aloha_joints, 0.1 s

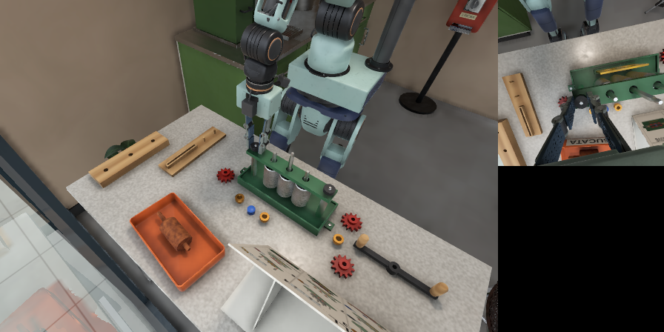R joints 0 21 -3 129 2 31 -6, 394 -21 153, -1 0 -100, -2 100 0, 28. Torso joints 437. Base. Camera 857 280 671, -55 -38 -75, -60 80 2
[0.004, 0.364, -0.057, 2.243, 0.035, 0.542, -0.112, 0.21, 0.437, 0.000, 0.000, 0.000]

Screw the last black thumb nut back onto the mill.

[-0.106, 0.371, -0.178, 2.238, 0.123, 0.539, 0.318, 0.15, 0.437, 0.000, 0.000, 0.000]
